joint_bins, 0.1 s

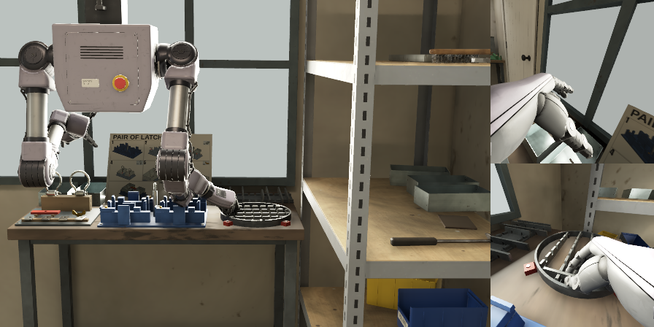R joints -37 -2 102 -64 -49 137, 268 -362 24, 56 -10 -83, -1 -99 11, 3, tips 15 40 124, 21 58 126, 5 57 126, -12 43 56, -28 40 51. L joints -19 -1 140 157 55 -105, 450 199 256, 75 -25 -61, -46 -86 -22, 96, tips 15 12 123, 26 -105 124, 5 -106 125, -16 -106 122, -40 -102 103. Torso joints 543. Base. Camera -1845 -381 589, 98 -2 -18, -2 -100 1

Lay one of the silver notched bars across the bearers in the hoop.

128 128 128 128 128 128 19 128 125 128 128 130 128 128 130 128 128 128 128 128 128 128 128 128 128 128 128 128 255 128 128 128 128 128 128 128 128 128 128 128 128 128 128 128 128 128 128 128
